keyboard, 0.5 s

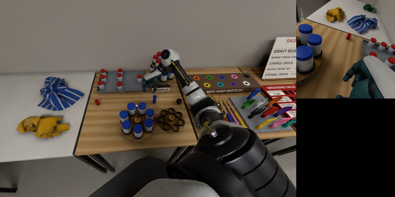R 26 532 491, -3 94 -33, -100 0 7, 18, tips 15 23 124, 15 70 125, 6 43 74, -10 40 66, -21 39 60. Base. Head -37 48. Camera 630, 3 78 63, 100 -3 0

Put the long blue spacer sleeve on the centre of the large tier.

> x1 B 10 25 -5.9
